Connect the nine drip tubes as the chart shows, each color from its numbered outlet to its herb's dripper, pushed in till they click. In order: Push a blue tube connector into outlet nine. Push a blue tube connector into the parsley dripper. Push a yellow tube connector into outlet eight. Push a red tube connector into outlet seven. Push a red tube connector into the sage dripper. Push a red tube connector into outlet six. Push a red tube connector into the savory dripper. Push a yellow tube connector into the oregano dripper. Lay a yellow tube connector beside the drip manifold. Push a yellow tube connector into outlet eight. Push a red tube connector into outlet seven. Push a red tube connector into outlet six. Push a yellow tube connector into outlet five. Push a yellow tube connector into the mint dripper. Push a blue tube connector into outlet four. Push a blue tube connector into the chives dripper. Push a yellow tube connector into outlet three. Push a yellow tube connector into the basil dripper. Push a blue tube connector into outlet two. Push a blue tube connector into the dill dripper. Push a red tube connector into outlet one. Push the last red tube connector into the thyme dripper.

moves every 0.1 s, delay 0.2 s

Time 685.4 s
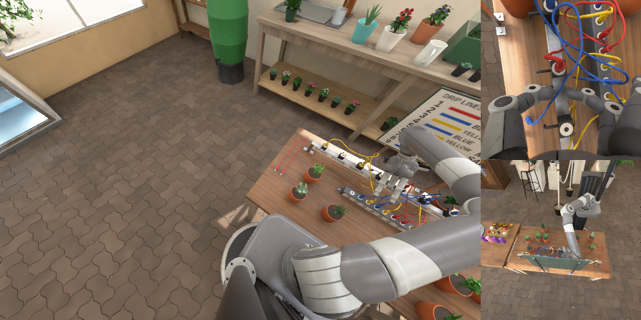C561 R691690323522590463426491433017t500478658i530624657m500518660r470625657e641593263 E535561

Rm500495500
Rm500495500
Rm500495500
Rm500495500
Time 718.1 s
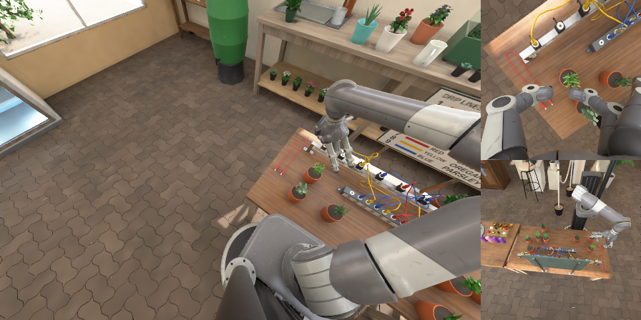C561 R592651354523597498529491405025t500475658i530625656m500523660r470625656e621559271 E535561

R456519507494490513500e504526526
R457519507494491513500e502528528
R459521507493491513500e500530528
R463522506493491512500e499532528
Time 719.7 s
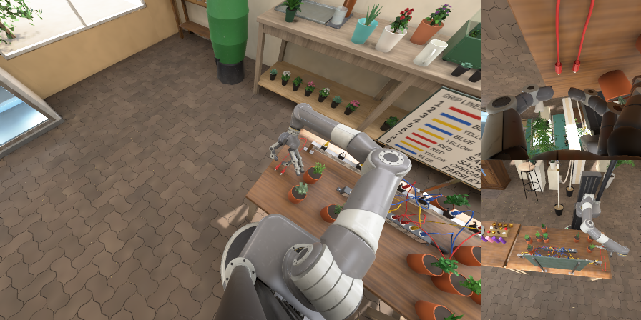C561 R555699359471580447574483435025t500475658i530625656m500523660r470625656e615614309 E535561

R501507499
hold
R500500500500500500500
hold
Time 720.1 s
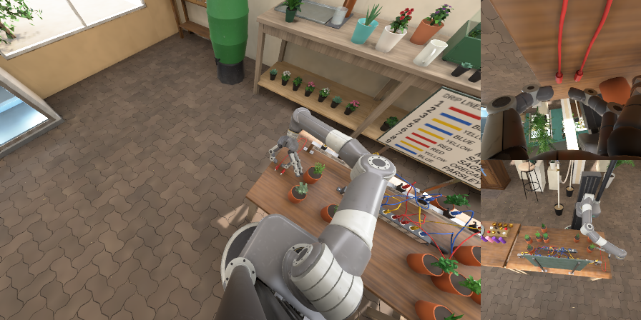C560 R555704358469577444575483436025t500475658i530625656m500523660r470625656e614625310 E535561

hold
R500504500
R500509500
R500513500
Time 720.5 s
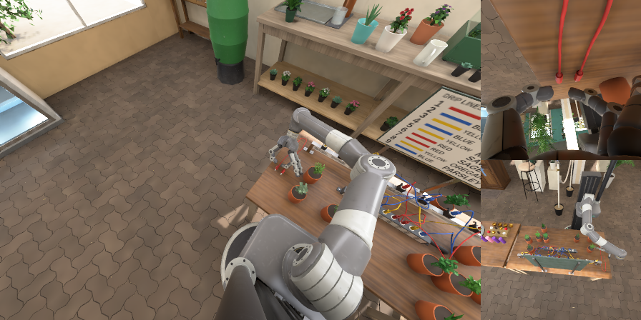C560 R555704359469577443575483436025t500475658i530625656m500523660r470625656e613625310 E535561

R501515500
R501511500
R500506500
hold
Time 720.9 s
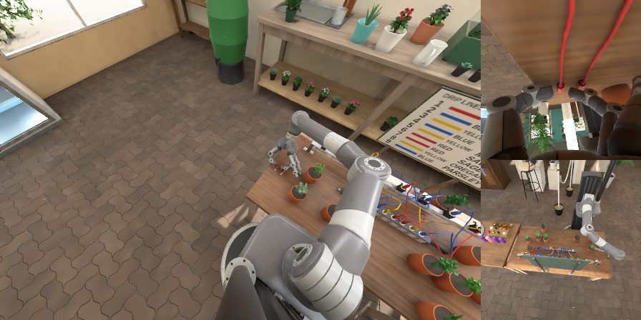C561 R556710359469576443575483436024t500475658i530625656m500523660r470625656e612629310 E535561

hold
Rt500503501m500496500
Rt500504501m500495500
Rm500495500
Rt500503500m500495500
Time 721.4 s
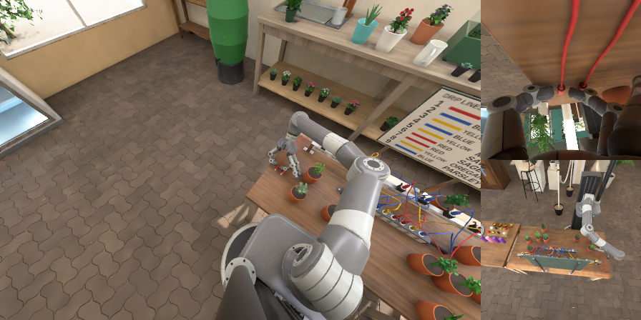C560 R555710359469577444575483436023t500476657i530625656m500522660r470625656e612629310 E535561

Rt500503500m500495500
Rt500503500m500495500
Rt500503500m500495500
Rt500503500m500498500
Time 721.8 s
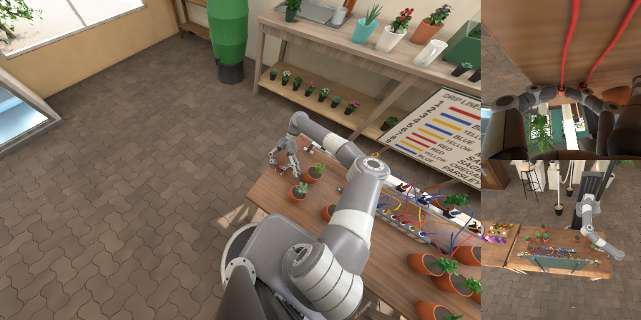C560 R556710359469577444575483436012t500480657i530625656m500516660r470625656e612629310 E535561

Rt500499500
Rt500504498i500497503m500491495r500496503
Rt500509494i500494505m500482489r500493506
R500501500t500514492i500493506m500477484r500493506
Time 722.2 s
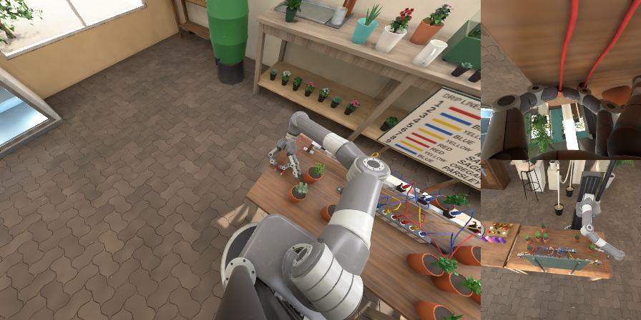C560 R556711359469577444575483436008t500482657i530625657m500513660r470625656e612629310 E535561

Ri500492506r500492506
R500499500t500515492i500492506m500476485r500492506
R500495500i500492506r500492506
R500485500501500499500t500513492i500492505m500478486r500492505e504492498
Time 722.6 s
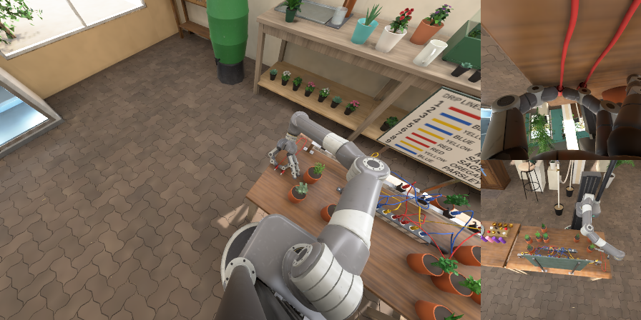C560 R556711359469577444575483436007t500483657i530618662m500513660r470617663e612629310 E535561

R500475500503500498500t500510494i500492505m500483490r500492505e508484495
R500464500506500495500t500507496i500492505m500489494r500492505e510472495
R499455501509499493500i500492505r500492505e512463492
R498450500511499491500t500508495i500492505m500486492r500492504e511458490
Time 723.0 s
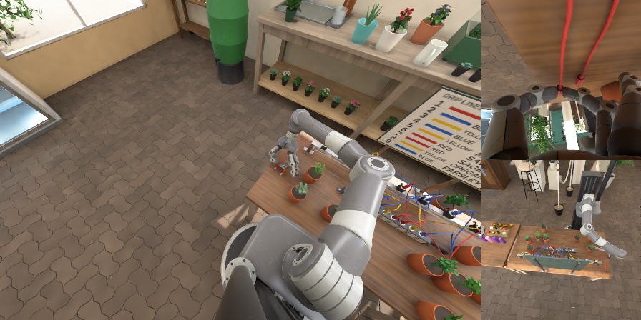C561 R555705359471578445575483436006t500483658i530608669m500512660r470607669e614625309 E535561

R498449499512500490500t500510494i500492504m500484491r500493503e511455486
R498450497513499490500t500512493m500482489r500495502e508454486
R498452495513499490500t500513492m500480487r500497502e505454485
R498453495513499489500t500514491i500498501m500478485r500498501e502455485
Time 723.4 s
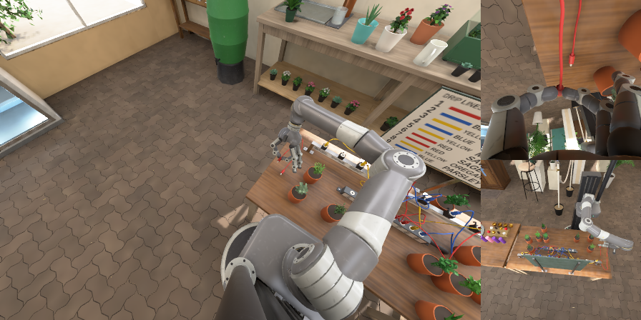C560 R555681359484591462573485433006t500483658i530598675m500512660r470597675e620602303 E535561

R498453494513499489500t500515490m500477484e499456485
R498453494513499489500t500516490m500475484e496455483
R498454494513499489500e493455482
R498454494513500489500e490456482
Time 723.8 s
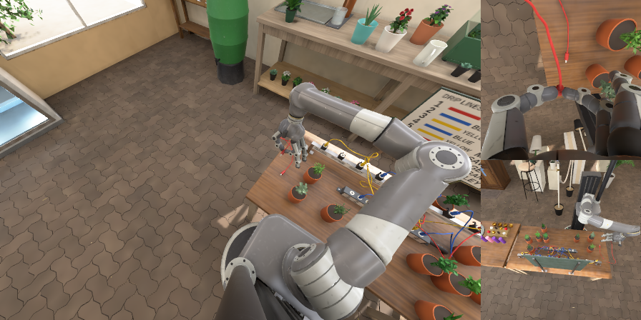C560 R555661357500598482571487431006t500483658i530595676m500512660r470594676e620583295 E535561

R498454494512500489500e488457481
R498454493512499489500e486458480
R498454492512499489500e485460478
R499454492511499490500e484462477
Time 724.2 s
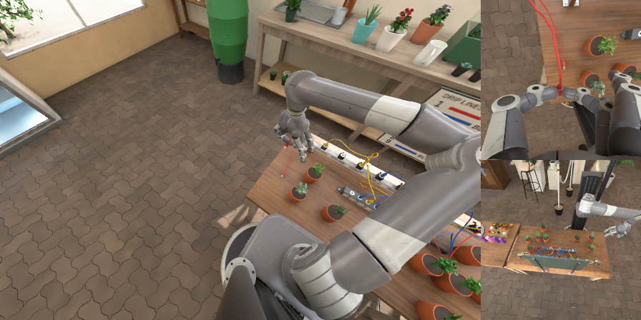C560 R554640355517599502570489429006t500483659i530595676m500512661r470594676e615563287 E535561

R499454492510499490500e483465476
R499454492510499490500e483468475
R499454491511500490500e483471474
R500454491511500490500e483473473
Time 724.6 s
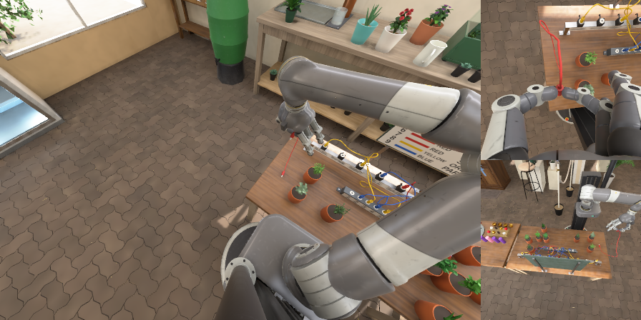C560 R554622352530594517569491429006t500483659i530595676m500512661r470594676e610552279 E535561

R499454491510499490500e483476474
R499454492510499490500e483478475
R500455492511500490500e484481476
R500455492510501490500e485484478
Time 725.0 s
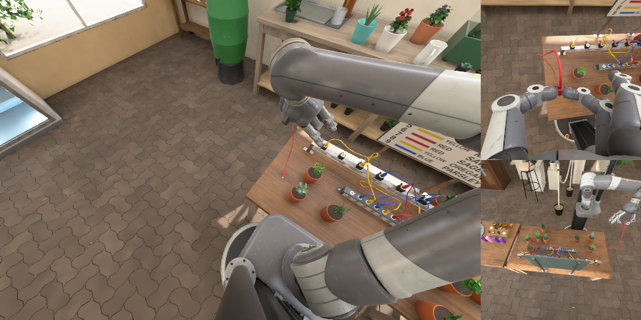C560 R554599348544583535569493428006t500483659i530595676m500512661r470595676e602538264 E535561

R500455493509500491500
R501454496507501493500
R502453497505502494500e486489486
R502453499504501495500
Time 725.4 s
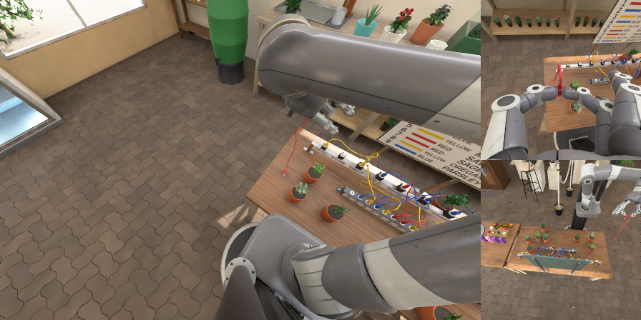C560 R554581345553571545569495427006t500483659i530595676m500512661r470595676e598533257 E535561

R502454500504501495500
R505453499504503495500
R507453498504503495500e486492492
R511455499504504496500e489494495
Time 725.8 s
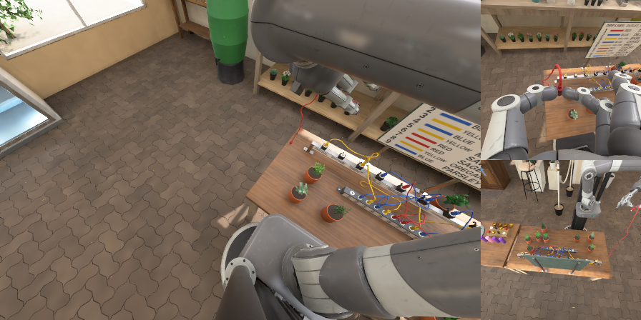C561 R555560344559564549567495426006t500483659i530595676m500512661r470595676e592529251 E535561

R514459500503505496500e489494495
R517469500502505496500
R519479500502505497500
R524489500502506498500
